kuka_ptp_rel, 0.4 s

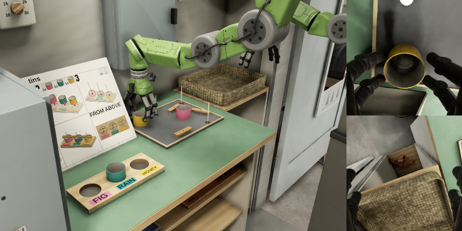R joints -8 -39 91 57 125 141 55, 427 -151 208, 0 0 -100, 20 98 0, 126, tips 18 -74 147, 18 74 147, -18 74 147, -18 -74 147. L joints 14 17 31 38 33 -105 37, 568 321 48, -1 0 -100, -95 -31 0, 56, tips 19 37 146, 18 -35 146, -18 -36 146, -18 35 146. Torso joints 810. Base. Camera -443 909 624, 72 -53 -45, -59 -81 1

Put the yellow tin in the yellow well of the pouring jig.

R: PTP_REL {A1 0.00, A2 0.05, A3 -0.02, A4 -0.04, A5 0.01, A6 -0.01, A7 0.00}
L: PTP_REL {A1 -0.03, A2 0.45, A3 -0.79, A4 -0.43, A5 -0.49, A6 1.04, A7 -0.45}
L: GRIP(55.8)
L: SET_thumb({thumb_x 0.3, thumb_y -1.5, thumb_z -0.1})
L: SET_index({index_x 0.0, index_y -0.3, index_z 0.1})
L: SET_middle({middle_x 0.0, middle_y 0.5, middle_z 0.1})
L: SET_ring({ring_x 0.0, ring_y 0.3, ring_z 0.1})
